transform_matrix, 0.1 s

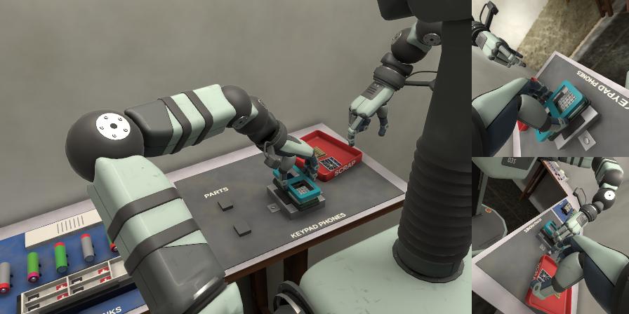R 410 -243 108, -3 1 -100, 1 100 1, 45, tips 13 0 101, 13 78 102, 5 36 62, -8 34 55. L 415 -76 59, 0 1 -100, 2 100 1, 46, tips 12 -9 105, 17 -67 105, 3 -67 105, -11 -68 102. Base. Camera -126 277 569, 76 -31 -57, -43 -90 -8
right matrix: -1.000 0.008 -0.028 0.410 0.008 1.000 0.006 -0.243 0.028 0.006 -1.000 0.108; gripper: 0.045; thumb: 0.013 0.000 0.101; index: 0.013 0.078 0.102; middle: 0.005 0.036 0.062; ring: -0.008 0.034 0.055
left matrix: -1.000 0.019 -0.005 0.415 0.019 1.000 0.006 -0.076 0.005 0.006 -1.000 0.059; gripper: 0.046; thumb: 0.012 -0.009 0.105; index: 0.017 -0.067 0.105; middle: 0.003 -0.067 0.105; ring: -0.011 -0.068 0.102
base: 0.000 0.000 0.000

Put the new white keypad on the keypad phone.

right matrix: -1.000 0.008 -0.027 0.410 0.008 1.000 0.002 -0.245 0.027 0.002 -1.000 0.109
left matrix: -1.000 0.020 -0.004 0.415 0.020 1.000 0.003 -0.076 0.004 0.003 -1.000 0.048; gripper: 0.031; thumb: 0.013 -0.024 0.103; index: 0.017 -0.060 0.105; middle: 0.003 -0.062 0.104; ring: -0.010 -0.066 0.102
